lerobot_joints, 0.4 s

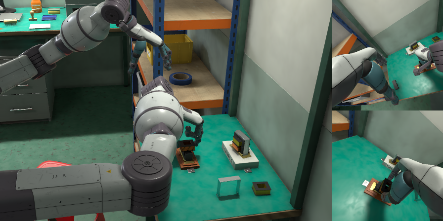R joints 122 13 -86 85 50 -87 81, 859 129 74, 0 -1 -100, 99 -16 0, 29, tips 22 24 153, 22 91 155, 9 56 78. L joints 115 54 -47 104 66 -97 38, 779 319 303, 0 0 -100, -100 0 0, 119, tips 22 14 152, 30 -130 154, 6 -130 154. Torso joints 293. Camera 356 -954 841, 32 82 -47, 94 -35 2
{"right_j1.pos": 122.4, "right_j2.pos": 12.5, "right_j3.pos": -86.1, "right_j4.pos": 84.7, "right_j5.pos": 49.9, "right_j6.pos": -87.2, "right_j7.pos": 80.7, "right_grip.pos": 24, "right_thumb_x.pos": 21.5, "right_thumb_y.pos": 24.2, "right_thumb_z.pos": 152.9, "right_index_x.pos": 21.8, "right_index_y.pos": 90.8, "right_index_z.pos": 154.6, "right_middle_x.pos": 8.5, "right_middle_y.pos": 56.3, "right_middle_z.pos": 78.3, "left_j1.pos": 115.4, "left_j2.pos": 54.5, "left_j3.pos": -47.1, "left_j4.pos": 104.1, "left_j5.pos": 65.8, "left_j6.pos": -97.4, "left_j7.pos": 38.1, "left_grip.pos": 100, "left_thumb_x.pos": 21.5, "left_thumb_y.pos": 13.7, "left_thumb_z.pos": 151.9, "left_index_x.pos": 29.9, "left_index_y.pos": -129.6, "left_index_z.pos": 153.6, "left_middle_x.pos": 5.8, "left_middle_y.pos": -130.1, "left_middle_z.pos": 154.5, "t1.pos": 292.9}

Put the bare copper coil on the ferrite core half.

{"right_j1.pos": 120.9, "right_j2.pos": 12.5, "right_j3.pos": -86.5, "right_j4.pos": 84.7, "right_j5.pos": 48.5, "right_j6.pos": -86.4, "right_j7.pos": 81.2, "right_grip.pos": 11, "right_thumb_x.pos": 22.6, "right_thumb_y.pos": 41.2, "right_thumb_z.pos": 149.9, "right_index_x.pos": 23.9, "right_index_y.pos": 73.6, "right_index_z.pos": 151.5, "right_middle_x.pos": 8.6, "right_middle_y.pos": 56.3, "right_middle_z.pos": 78.2, "left_j1.pos": 115.4, "left_j2.pos": 54.5, "left_j3.pos": -47.1, "left_j4.pos": 104.1, "left_j5.pos": 65.8, "left_j6.pos": -97.4, "left_j7.pos": 38.1, "left_grip.pos": 100, "left_thumb_x.pos": 21.5, "left_thumb_y.pos": 13.7, "left_thumb_z.pos": 151.9, "left_index_x.pos": 29.9, "left_index_y.pos": -129.6, "left_index_z.pos": 153.6, "left_middle_x.pos": 5.8, "left_middle_y.pos": -130.1, "left_middle_z.pos": 154.5, "t1.pos": 292.9}
